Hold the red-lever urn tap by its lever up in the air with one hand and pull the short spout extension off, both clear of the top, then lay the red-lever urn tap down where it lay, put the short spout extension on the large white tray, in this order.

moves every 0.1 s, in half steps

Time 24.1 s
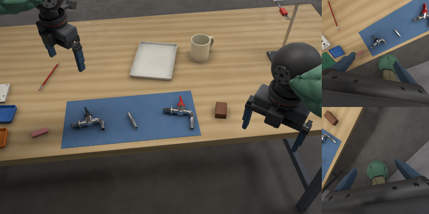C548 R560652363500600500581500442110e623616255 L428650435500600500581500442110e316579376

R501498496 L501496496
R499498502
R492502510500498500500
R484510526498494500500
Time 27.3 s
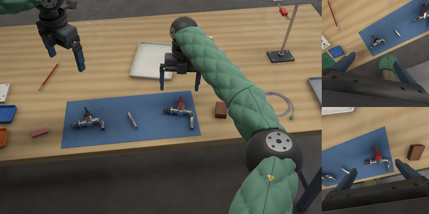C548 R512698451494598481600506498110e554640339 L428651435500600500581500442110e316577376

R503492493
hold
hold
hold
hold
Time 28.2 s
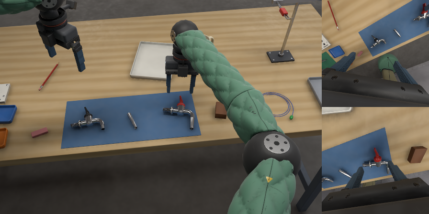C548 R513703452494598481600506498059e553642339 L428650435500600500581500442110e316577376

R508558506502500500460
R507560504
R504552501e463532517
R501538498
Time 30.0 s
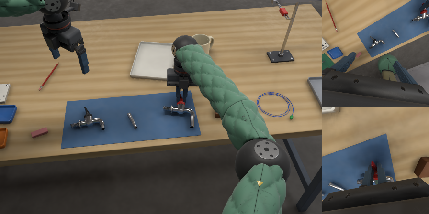C548 R514716453495598482600505498012e551650340 L432652433501600502581500441110e318576377

R488438493500522500500 L571526471513508493500
R477428491499538502500e483478508 L584530466515508492500
R464428488499546502500e485476508 L590534465514508491500
R456432488500548500500e485478508 L591536466514510491500
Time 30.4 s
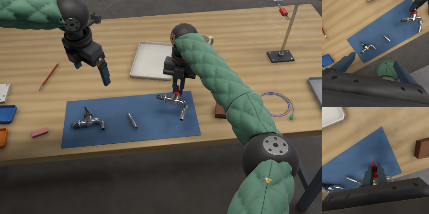C548 R510703452490598483596505474012e553643339 L449659428507599511577502437110e329569381

R445442486500548500500e485482508 L591540466514510491500
R445446486498544500500 L589536469514510489500
R451456485498538500500 L587538469514510489500
R458464487500532500500 L586542472514510491500
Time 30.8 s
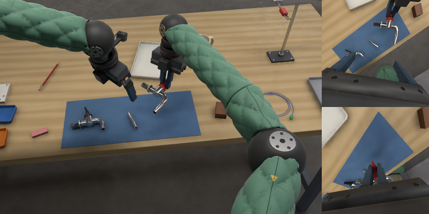C548 R499692450486598487583504444012e555638339 L468668422514597521573504431110e346564386

R473474490500522502500 L571542477513508493500e579502541
R484482493500512502500 L552540486511506493500e549536550
L530532497e525542544
R495496497 L511522502
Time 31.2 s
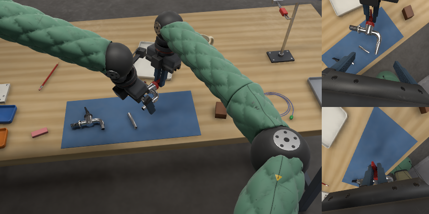C548 R495689449484598489576505435012e555637338 L480677419519594527570507429110e357567393

L504506501
hold
hold
hold
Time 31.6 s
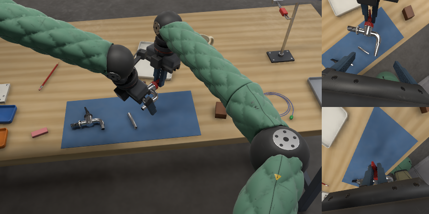C548 R494689449484598489576505435012e555636338 L480679419519594527570506429110e358567394

L500498498
hold
L497496497
R497498497
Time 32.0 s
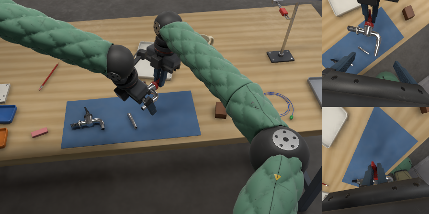C548 R494689449484598489576505435012e555637338 L480679420519594527570506429110e358567394

hold
hold
R501494498
hold
